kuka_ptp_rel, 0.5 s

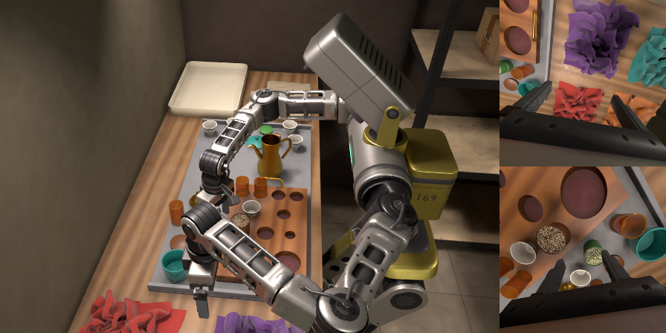R joints 83 10 -90 80 -96 87 -80, 460 11 118, 0 0 -100, 50 86 0, 68. L joints 107 67 -96 103 -81 98 -144, 420 340 252, 0 0 -100, 0 100 0, 110. Torso joints 374. Base. Camera 274 881 1063, 8 -76 -65, -99 -10 0

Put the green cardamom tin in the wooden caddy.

R: PTP_REL {A1 -1.67, A2 -4.32, A3 -0.85, A4 -10.10, A5 -0.82, A6 -2.14, A7 -5.54}
